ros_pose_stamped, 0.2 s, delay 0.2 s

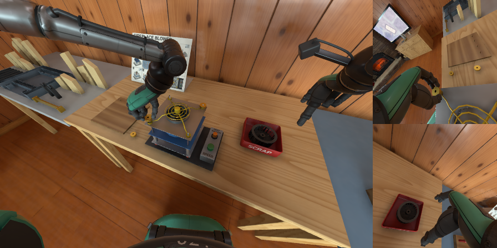R 438 -323 228, 0 0 -100, 82 -57 0, 96, tips 15 -12 123, 23 106 124, 6 106 126, -10 40 66, -22 39 60. L 436 162 177, 2 0 -100, 9 -100 0, 18, tips 15 -30 124, 24 -61 125, 6 -64 125, -10 -43 56, -22 -42 51. Base. Head 4 41. Camera 142 6 482, 66 5 -75, 7 -100 -1
right_pose: {position: {x: 0.4381, y: -0.3228, z: 0.2281}, orientation: {x: 0.886, y: 0.463, z: -0.002, w: 0.000}}
right_gripper: {position: 0.0960}
right_thumb: {thumb_x: 0.0154, thumb_y: -0.0123, thumb_z: 0.1230}
right_index: {index_x: 0.0234, index_y: 0.1060, index_z: 0.1241}
right_middle: {middle_x: 0.0061, middle_y: 0.1062, middle_z: 0.1256}
right_ring: {ring_x: -0.0099, ring_y: 0.0401, ring_z: 0.0659}
right_little: {little_x: -0.0215, little_y: 0.0387, little_z: 0.0598}
left_pose: {position: {x: 0.4359, y: 0.1617, z: 0.1775}, orientation: {x: 0.999, y: 0.045, z: 0.008, w: 0.000}}
left_gripper: {position: 0.0176}
left_thumb: {thumb_x: 0.0152, thumb_y: -0.0299, thumb_z: 0.1244}
left_index: {index_x: 0.0237, index_y: -0.0608, index_z: 0.1251}
left_middle: {middle_x: 0.0064, middle_y: -0.0642, middle_z: 0.1250}
left_ring: {ring_x: -0.0099, ring_y: -0.0433, ring_z: 0.0555}
left_little: {little_x: -0.0217, little_y: -0.0415, little_z: 0.0506}
base: {forward: 0.0000, left: 0.0000, turn_left: 0.000}
head: {pan: 0.070, tilt: 0.717}

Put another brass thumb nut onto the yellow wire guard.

right_pose: {position: {x: 0.4380, y: -0.3224, z: 0.2277}, orientation: {x: 0.886, y: 0.464, z: -0.002, w: 0.000}}
right_thumb: {thumb_x: 0.0155, thumb_y: -0.0124, thumb_z: 0.1232}
right_index: {index_x: 0.0234, index_y: 0.1060, index_z: 0.1242}
right_middle: {middle_x: 0.0060, middle_y: 0.1067, middle_z: 0.1255}
right_ring: {ring_x: -0.0099, ring_y: 0.0400, ring_z: 0.0659}
right_little: {little_x: -0.0213, little_y: 0.0386, little_z: 0.0598}
left_pose: {position: {x: 0.4361, y: 0.1619, z: 0.1741}, orientation: {x: 0.999, y: 0.045, z: 0.007, w: 0.001}}
left_gripper: {position: 0.0028}
left_thumb: {thumb_x: 0.0159, thumb_y: -0.0423, thumb_z: 0.1212}
left_index: {index_x: 0.0229, index_y: -0.0565, index_z: 0.1235}
left_middle: {middle_x: 0.0062, middle_y: -0.0577, middle_z: 0.1225}
left_ring: {ring_x: -0.0100, ring_y: -0.0427, ring_z: 0.0557}
left_little: {little_x: -0.0210, little_y: -0.0407, little_z: 0.0512}
base: {forward: 0.0000, left: 0.0001, turn_left: 0.000}
